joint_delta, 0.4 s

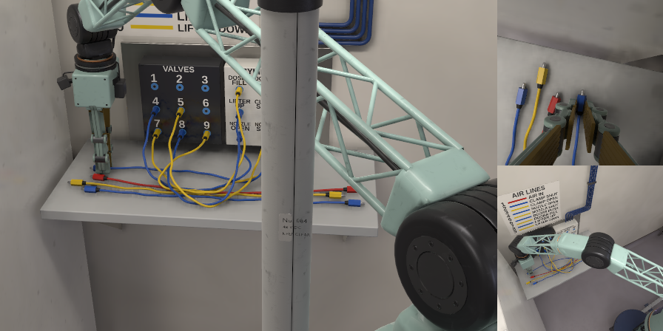R joints -40 70 50 2 59 -55, 842 685 23, 0 3 -100, 100 7 0, 13. Torso joints 244. Camera -681 174 856, 87 10 -48, 11 -99 -1

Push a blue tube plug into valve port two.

R502467520501512547494
